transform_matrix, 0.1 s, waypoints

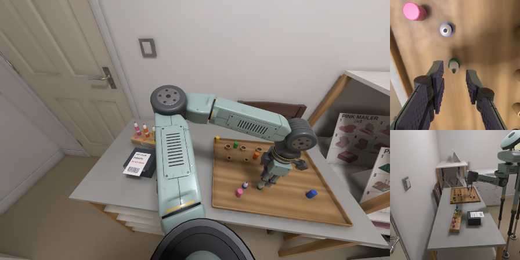R 530 -233 86, 0 1 -100, 99 -16 0, 30. Base. Camera 239 10 581, 73 10 -67, 13 -99 0
matrix: 0.157 0.988 0.001 0.530 0.988 -0.157 0.009 -0.233 0.009 0.000 -1.000 0.086; gripper: 0.030
base: 0.000 0.000 0.000

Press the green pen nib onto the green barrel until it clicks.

matrix: 0.160 0.987 0.000 0.530 0.987 -0.160 -0.001 -0.236 -0.001 0.000 -1.000 0.082
